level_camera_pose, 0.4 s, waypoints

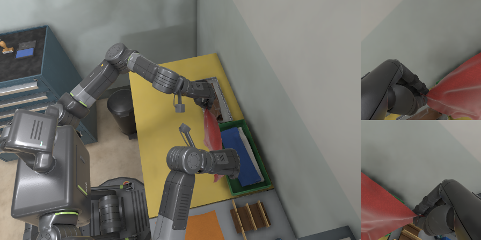R 107 737 265, 17 98 4, 96 -18 21, 0, tips 14 40 124, 23 48 125, 4 47 125, -13 46 122, -28 49 109. L 57 739 503, 17 98 4, -96 17 -21, 0, tips 12 -41 124, 22 -52 126, 4 -48 125, -12 -47 122, -28 -49 109. Base. Camera 1037, -5 86 52, 100 6 0
R527684316517598504596482521000t500500500i500500500m500500500r500500500l500500500 L514685376517598504404517479000t500500500i500500500m500500500r500500500l500500500 B500500500

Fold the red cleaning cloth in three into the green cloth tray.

R527685316t502516494i497490496m501497499 L514687376t504485494i498513496m500503499l501500500
